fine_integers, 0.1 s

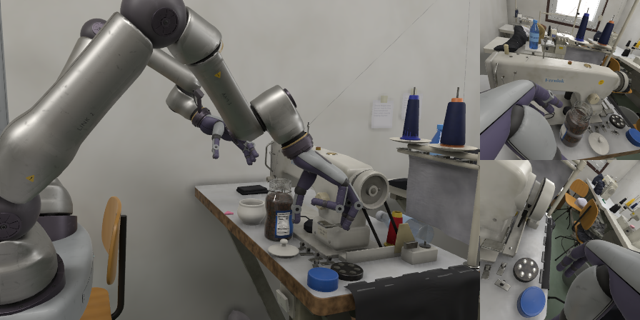R 595 -176 133, -6 0 -100, 93 -35 -6, 84, tips 17 1 137, 27 102 138, 5 102 138, -11 31 88. L 521 202 210, 5 -71 -70, -99 -14 7, 103, tips 17 8 136, 28 -111 138, 6 -112 138, -17 -112 134. Camera 183 -905 394, 30 94 -17, 95 -30 2
59471,-17643,13350,-25527,-17645,736,8390,1658,121,13703,2713,10171,13797,550,10151,13799,-1091,3086,8822,52139,20150,20990,18954,-15980,7211,10345,1665,844,13645,2797,-11078,13844,550,-11223,13781,-1727,-11191,13383

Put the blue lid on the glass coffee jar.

59791,-17864,11179,-26909,-15873,460,8427,1673,86,13698,2683,10180,13793,550,10175,13800,-1089,3117,8802,54588,19152,18645,17887,-14915,8759,10366,1655,918,13661,2830,-11094,13839,550,-11207,13784,-1765,-11204,13378
